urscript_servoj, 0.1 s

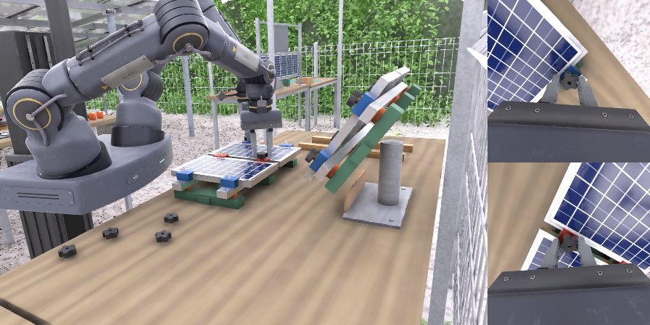R joints -18 72 38 74 -57 70 -38, 456 137 91, 0 0 -100, -94 -35 0, 31. L joints 2 24 -24 118 -16 32 13, 366 343 92, 1 0 -100, -39 92 0, 31. Torso joints 579. Base. Camera 672 -834 362, -26 92 -29, 97 25 -5
servoj([-0.3188, 1.2539, 0.6692, 1.2935, -1.0002, 1.2154, -0.6625]) # right
rq_move(184) # right
servoj([0.0358, 0.4137, -0.4209, 2.0651, -0.2860, 0.5594, 0.2231]) # left
rq_move(184) # left
set_torso([0.579])
set_base([0.000, 0.000, 0.0000])

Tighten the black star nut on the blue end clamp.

servoj([-0.3495, 1.2309, 0.6059, 1.2945, -0.9402, 1.1830, -0.1787]) # right
rq_move(255) # right
servoj([0.1367, 0.4023, -0.2962, 2.0663, -0.3891, 0.5756, -0.1851]) # left
rq_move(254) # left
set_base([0.000, 0.000, 0.0004])
